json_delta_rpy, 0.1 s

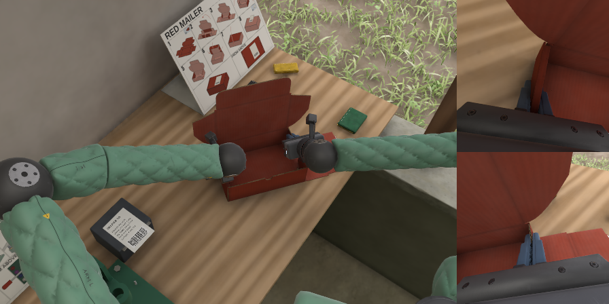R 738 -332 57, 79 -9 -60, -11 -99 0, 2. L 734 -95 25, 45 -5 -89, -12 -99 0, 10. Base. Camera 41 175 1149, 54 -23 -81, -40 -92 0

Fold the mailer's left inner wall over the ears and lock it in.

{"right": {"grip": 0.00}, "left": {"position": {"x": -0.1, "y": 0.0, "z": -3.1}, "grip": 0.07}}
